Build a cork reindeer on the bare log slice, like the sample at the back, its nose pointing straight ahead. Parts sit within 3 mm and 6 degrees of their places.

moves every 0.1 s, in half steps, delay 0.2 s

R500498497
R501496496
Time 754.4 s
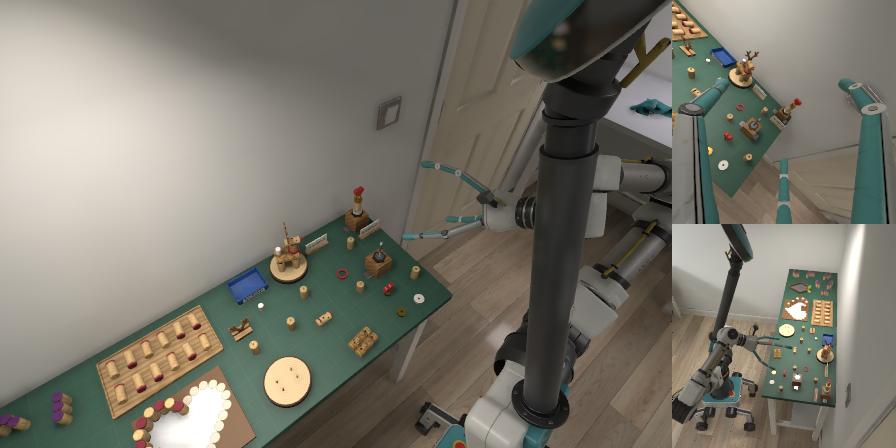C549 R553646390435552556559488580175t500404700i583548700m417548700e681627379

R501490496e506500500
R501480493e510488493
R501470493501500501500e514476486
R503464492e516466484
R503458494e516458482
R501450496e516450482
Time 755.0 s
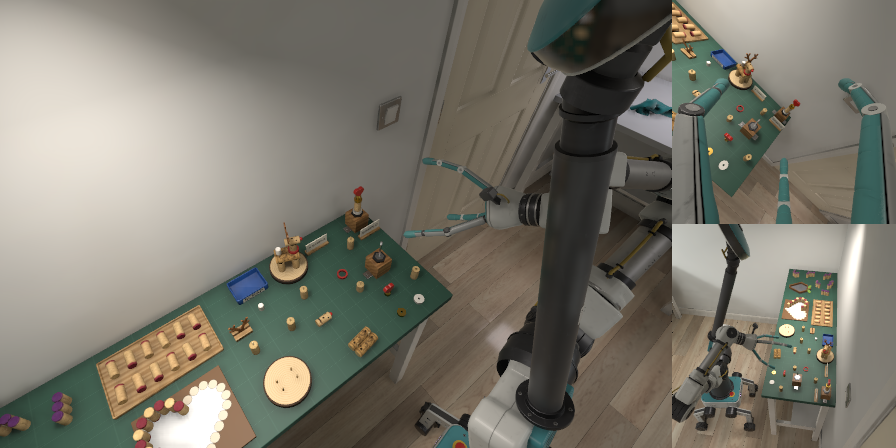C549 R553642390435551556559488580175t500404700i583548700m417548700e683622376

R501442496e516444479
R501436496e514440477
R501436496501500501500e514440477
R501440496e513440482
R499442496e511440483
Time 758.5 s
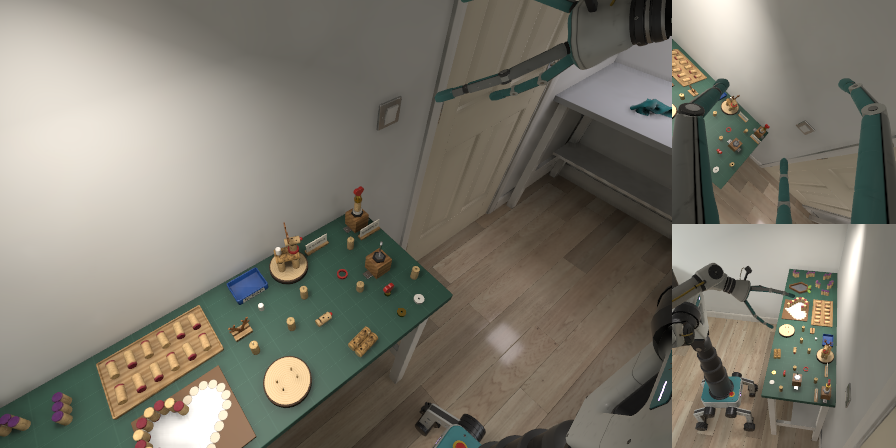C549 R553562390435551556559488580175t500404700i583548700m417548700e688529354

R500446497e507454501
R500448497e506454503
R499452496e507454504
R499458496e507454504
R499466496e507464504
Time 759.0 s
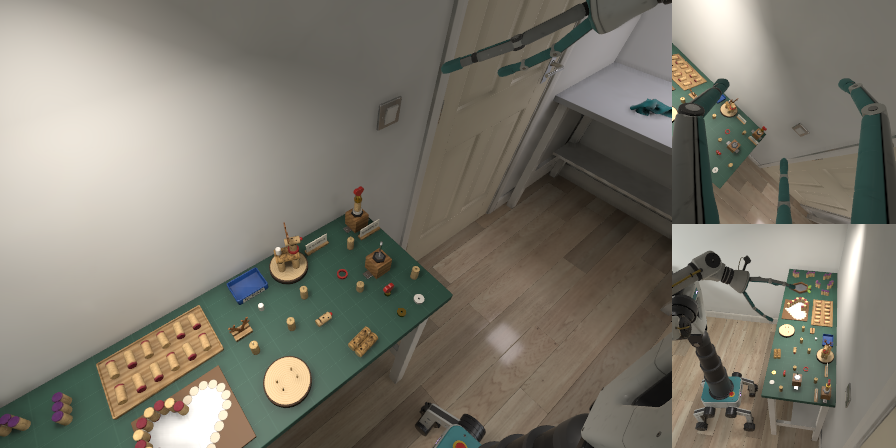C549 R553551390435551556559488580175t500404700i583548700m417548700e688517353

R499474496e508476503
R499482496e508490503
hold
hold
hold
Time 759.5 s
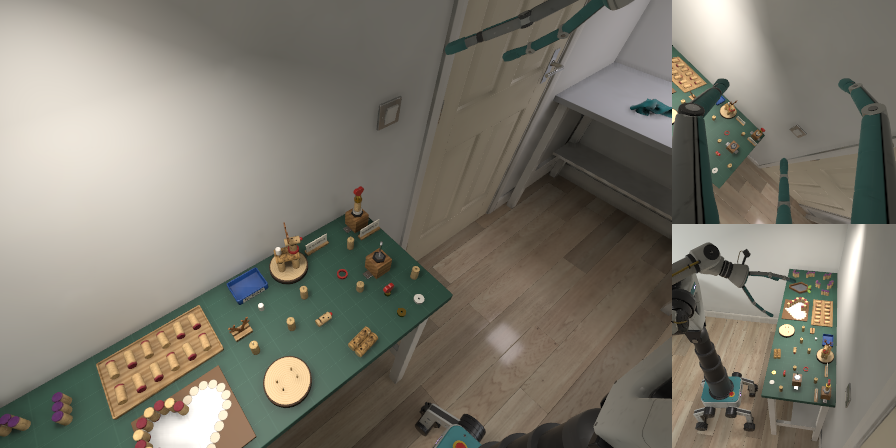C549 R553546390435551556559488580175t500404700i583548700m417548700e688510352

hold
B501504500
B503513500
B507526500
B510538499
B512549499
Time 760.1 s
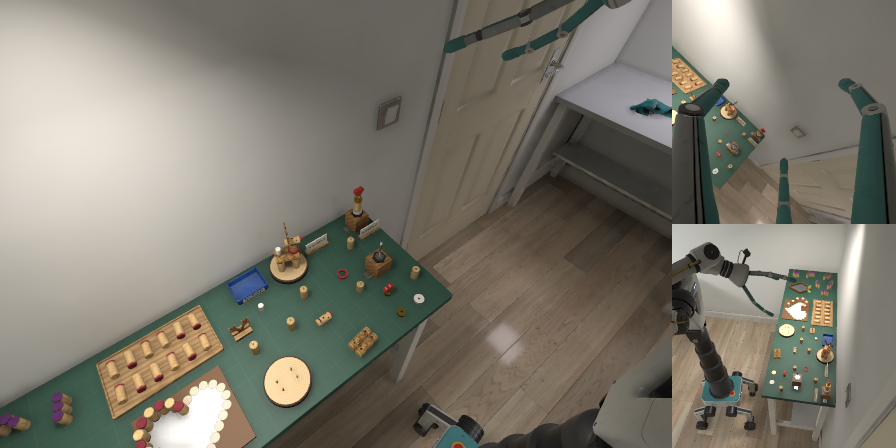C549 R549546388434551555559489580175t500404700i583548700m417548700e683509349

R483496483 B514556499
B516561499
B516562499
B516562500
B515558500
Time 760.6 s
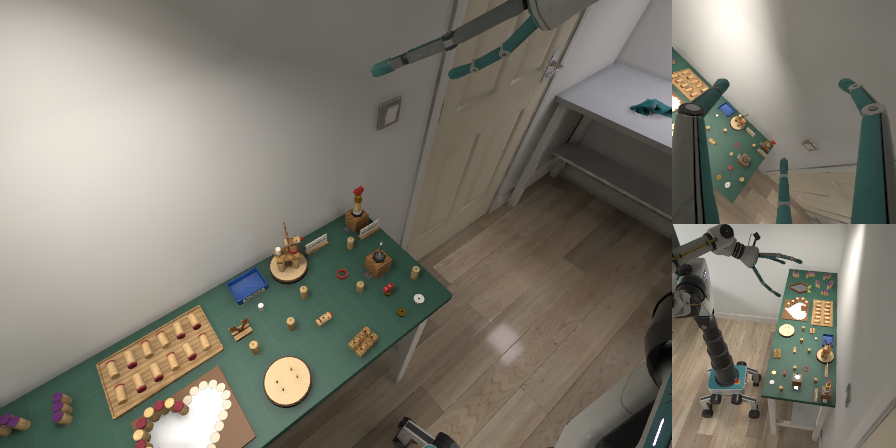C549 R521546371435552556559488580175t500404700i583548700m417548700e655508332

B514553499
B512546499
B510538500
B507527500
B504514500
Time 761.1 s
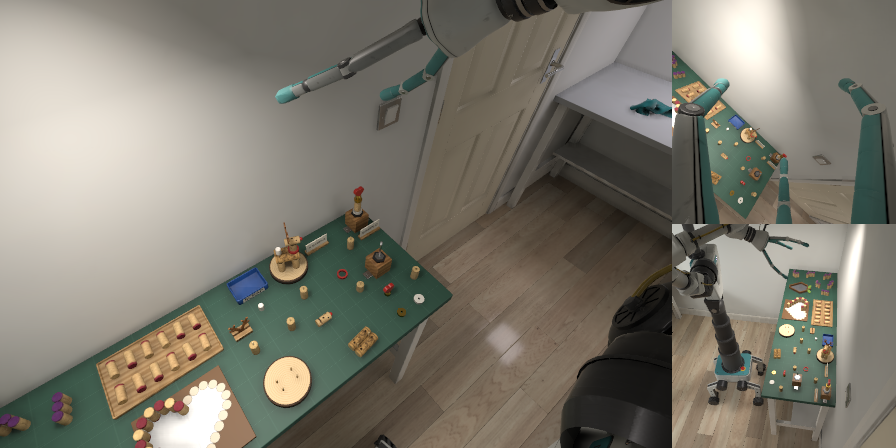C549 R497546358435551556559488579175t500404700i583548700m417548700e634511321

hold
hold
hold
hold
hold
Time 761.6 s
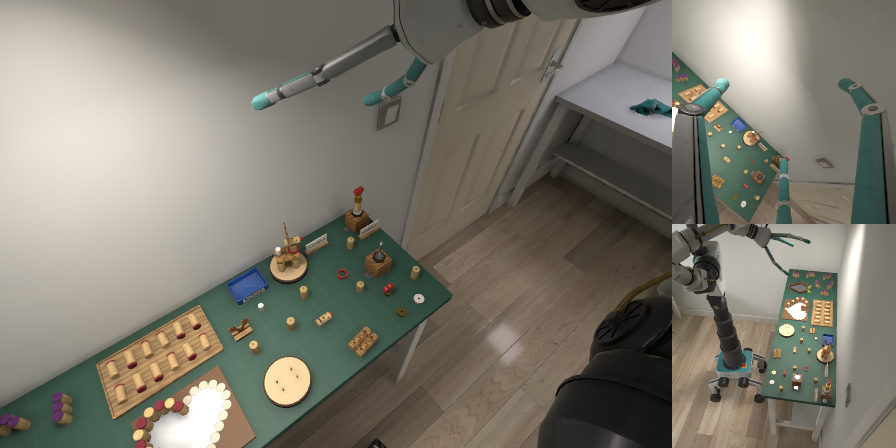C549 R495546358435551556560489579175t500404700i583548700m417548700e631512319

hold
hold
hold
hold
hold
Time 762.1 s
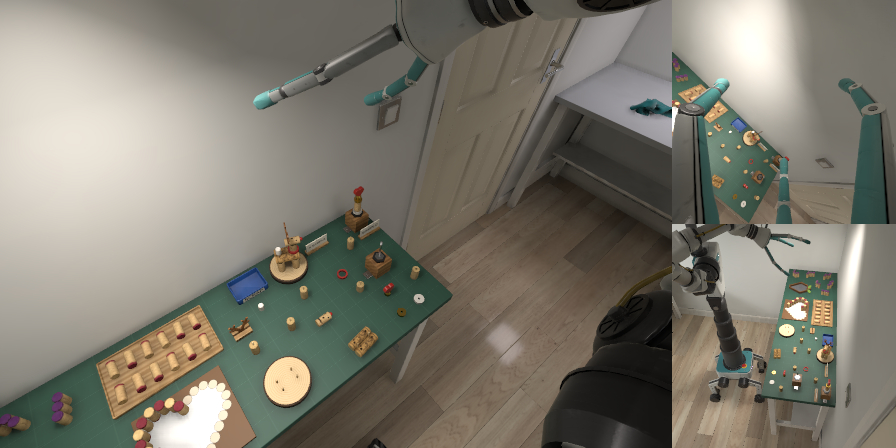C549 R494546356435551556559488579175t500404700i583548700m417548700e629510318

hold
hold
hold
hold
R500502497497498500500
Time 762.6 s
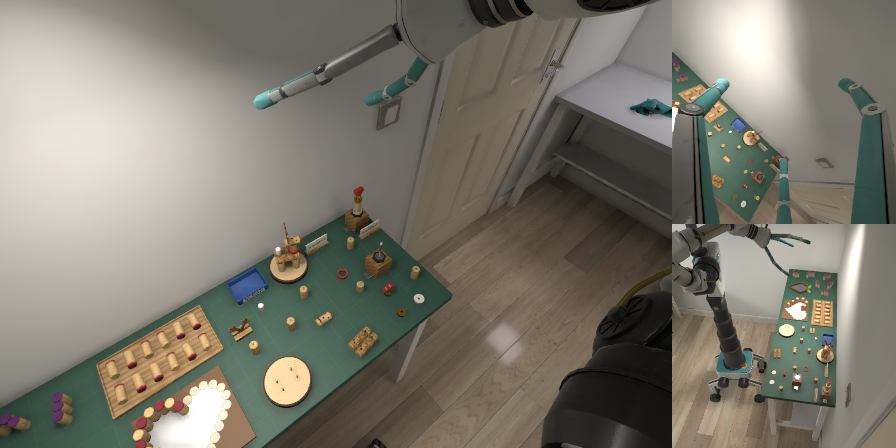C549 R495546357435551556559488580175t500404700i583548700m417548700e630510318

R504506499493498501500e517518508
R508512503489496503500e525524508
R511514506486496506500e531528508
R511516506482494510500e538536515
R513518507477492511500e544544518
R514518511473490516500e548554520
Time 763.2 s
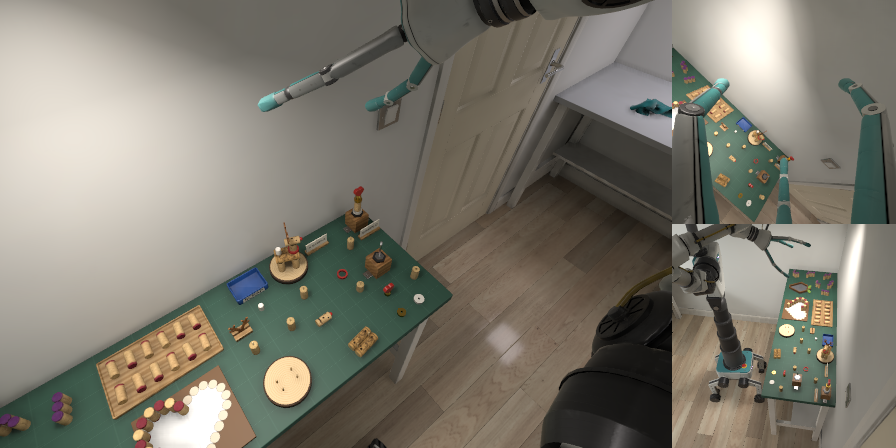C549 R496549358432554550557497582175t500404700i583548700m417548700e634514320

R513516513472488520500e551562523
R513514516469488526500e551568525
R510512518466490528500e550574530
R509510525465490533500e550582532
R507508533465492538500e548590534
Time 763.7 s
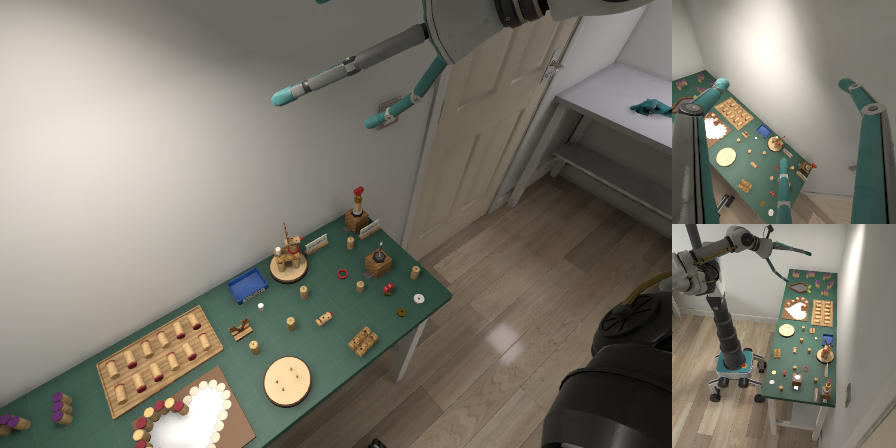C549 R498552360422552534550520584175t500404700i583548700m417548700e643525323

R506506542465496541500e545598537
R506508554465500544500e538602538
R504514564463504545500e533608541
R503524576462510544500e527608541
R502540583462514541500e517608542
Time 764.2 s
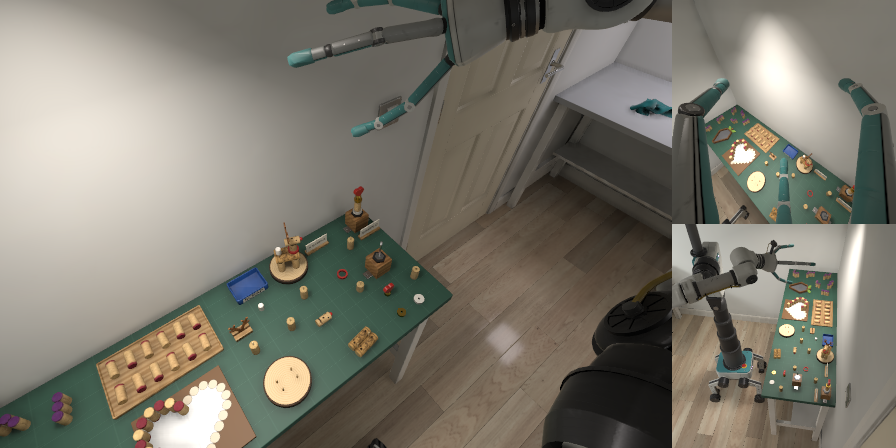C549 R499553368408534519535555576175t500404700i583548700m417548700e651543331

R497560591463518534500e509604542
R493584592462522527500e499602544
R486608588460524520500e493600544
R480630579460524511500
R475650565462522504500
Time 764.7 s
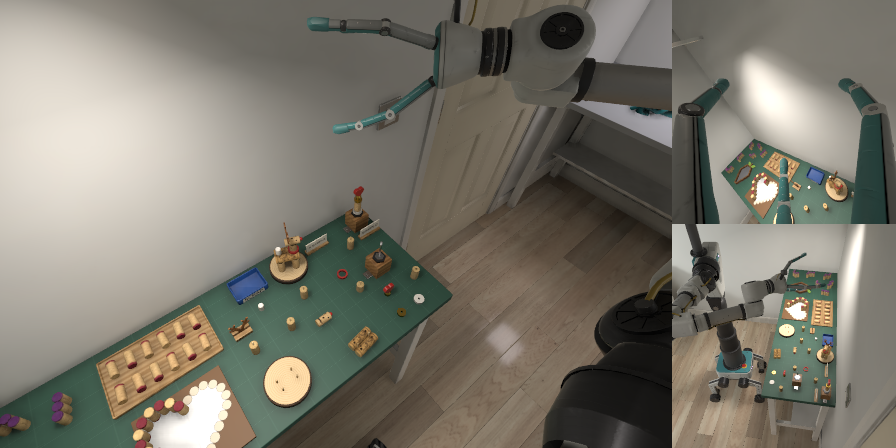C549 R499564388404514523524582552175t500404700i583548700m417548700e652565341

R470666547463522494500e473580541
R466678528465518487500e466572540
R469690509469516477500e465560535
R479696499473512470500
R493694487477510466500
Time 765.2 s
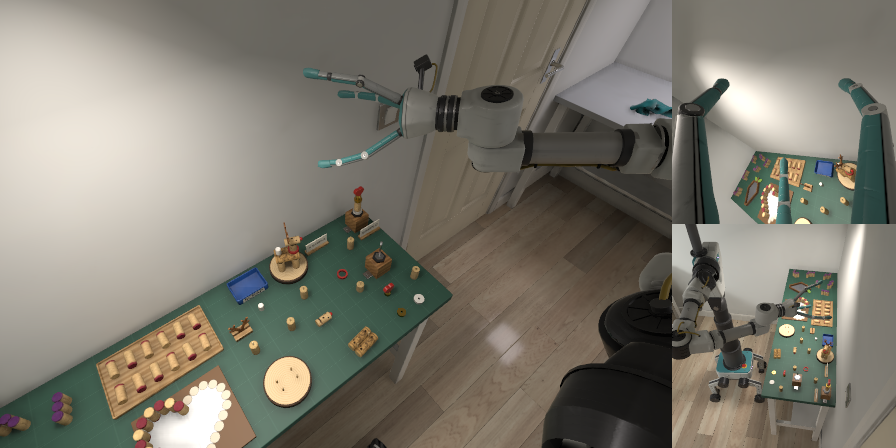C549 R494600401408521532530593523175t500404700i583548700m417548700e646582350

R503688477482506462500
R508676466484502462500
R513658459486500463500e477524517
R515638456489498466500e479506518
R518614459490496470500
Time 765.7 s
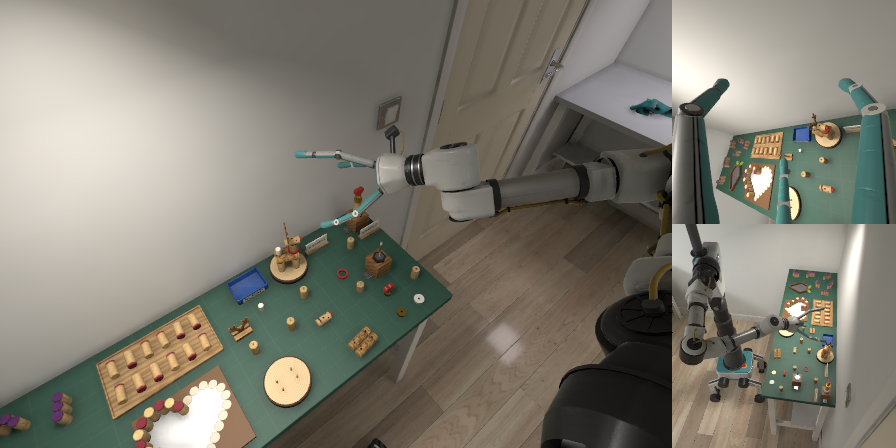C549 R494642398418548531553585508175t500404700i583548700m417548700e639592355

R518594462491496475500
R517576466493496479500
R511548475494496486500
R506526483497498492500
hold
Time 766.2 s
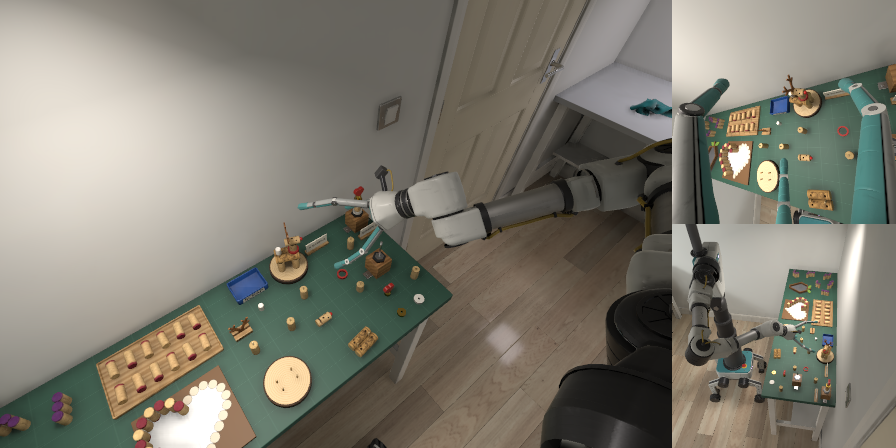C549 R498666390428565525568574504175t500404700i583548700m417548700e636593358

hold
hold
hold
R500496497
hold
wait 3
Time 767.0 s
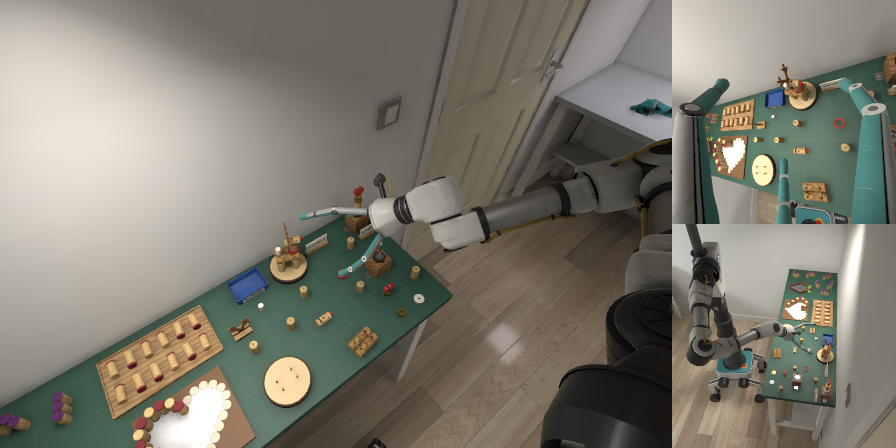C549 R498668389430567524569572503175t500404700i583548700m417548700e635593358

hold
hold
R499496493
hold
R499496493
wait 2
R500472497500504500500t500502500i499499500m501499500
R500446497499508499500t500507500i494497500m506497500
R501414504497518497500t500512500i490494500m510494500
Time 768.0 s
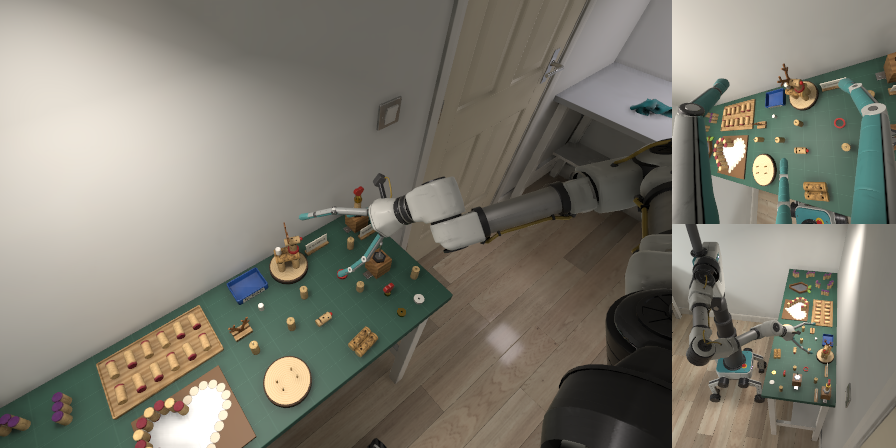C549 R498667388430567524569572503175t500404700i583548700m417548700e635593358

R504396510494528497500t500511500i490494500m510494500
R507392521494536497500t500511500i491495500m509495500
R511398534493540496500t500511500i490495500m510495500
R514414548493542496500t500511500i490495500m509495500
R517432559492542497500t500511500i491494500m509494500
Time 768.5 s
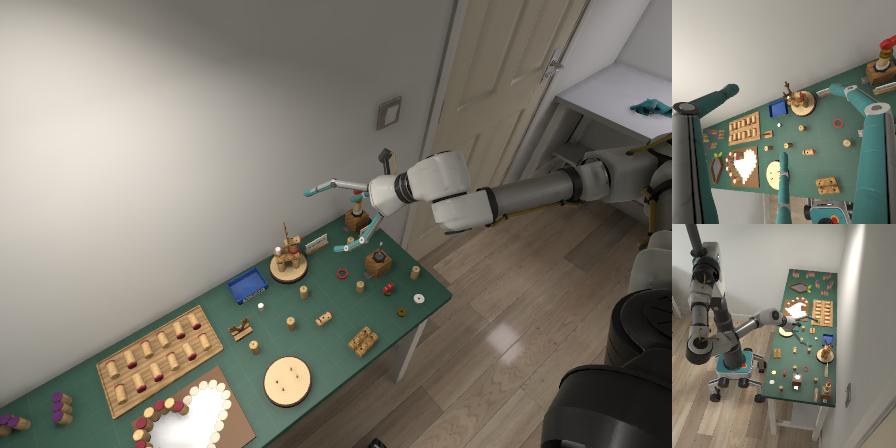C549 R500647393437569535570571486143t500422700i568539700m432539700e636589358

R520458568493542499500t500511500i491494500m509494500
R521484572492542500500t500511500i491494500m510494500
R521510572492544500500t500511500i490495500m510495500e477502514
R520528568492544500500t500511500i490495500m510495500
R516544561493544499500t500511500i490494500m510494500
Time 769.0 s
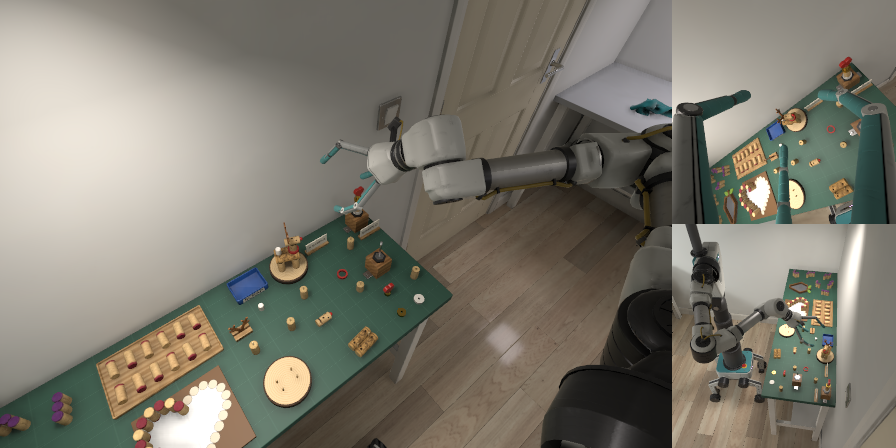C549 R505640409451573548562568460108t500440700i553530700m447530700e631589361

R516556555494542500500t500511500i490494500m510494500
R513568547493542501500t500512500i490494500m510494500
R511576540493542501500t500512500i490494500m510494500
R509584534492544503500t500512500i490494500m510494500
R506592528493542504500t500512500i489494500m511494500
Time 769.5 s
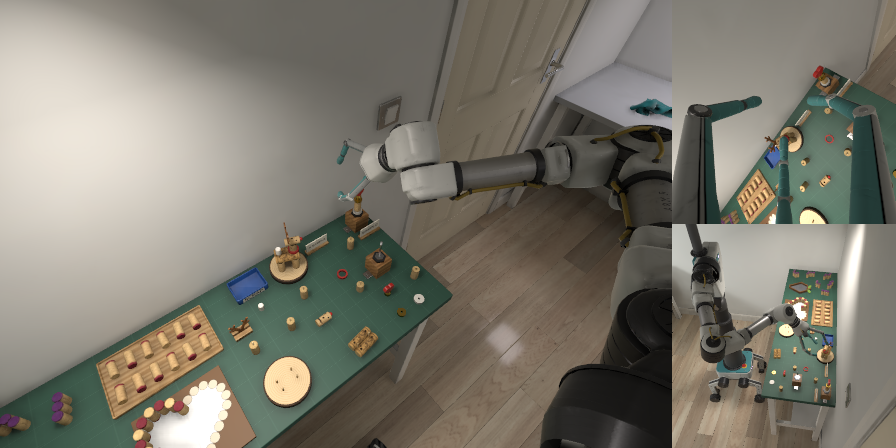C549 R510653422467576556545565439072t500459700i538522700m462522700e623593365

R504602524493542504500t500512500i489494500m511494500
R504612518494540503500t500506500i490495500m510495500e452544511
R503620511496534501500t500505500i495497500m505497500e452546509
R500624506497524503500t500505499i495497499m505497499
R500624500t500502500i499499500m501499500
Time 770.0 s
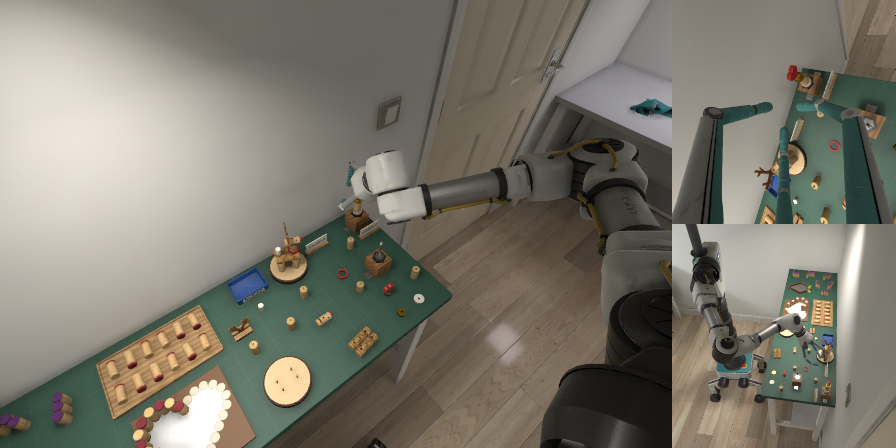C549 R512676428483579560523562425040t500473700i523513700m477513700e612603368

R501624496
R501614496
R500604494t500499500
R500586497
R500568497
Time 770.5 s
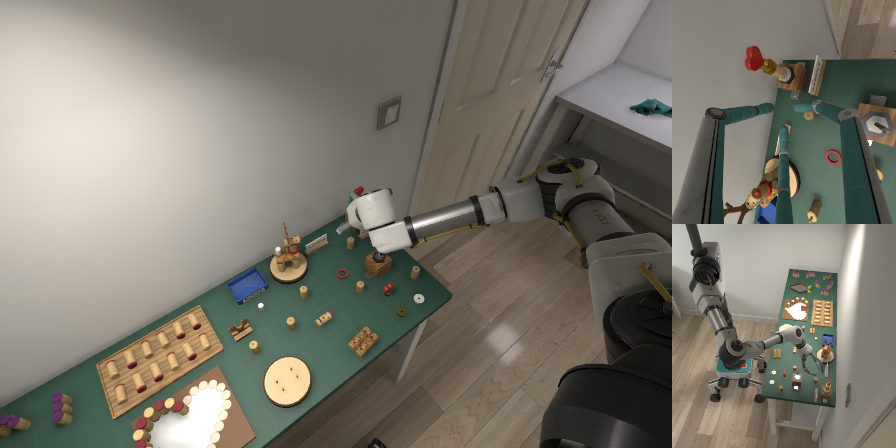C549 R512705428486579560518561423037t500475700i522512700m478512700e606614367

R500540497
hold
hold
hold
hold
